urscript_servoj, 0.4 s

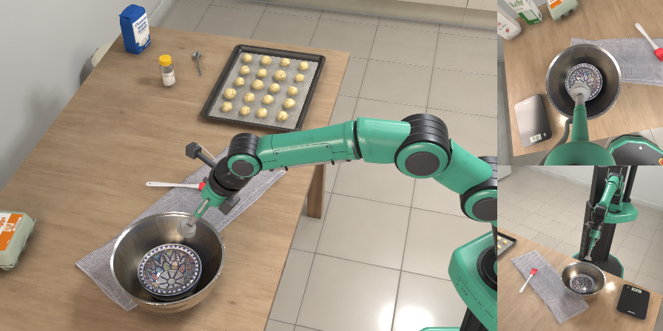R joints 37 37 4 65 0 43 -157, 600 -411 221, 41 -31 -86, -82 -54 -19, 40. Torso joints 607. Camera 882 475 1306, -32 -64 -70, -88 48 -4
servoj([0.6502, 0.6430, 0.0747, 1.1361, -0.0035, 0.7490, -2.7456])
rq_move(0)
set_torso([0.607])

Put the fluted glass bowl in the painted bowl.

servoj([0.6512, 0.6363, 0.0757, 1.1428, -0.0027, 0.7494, -2.7468])
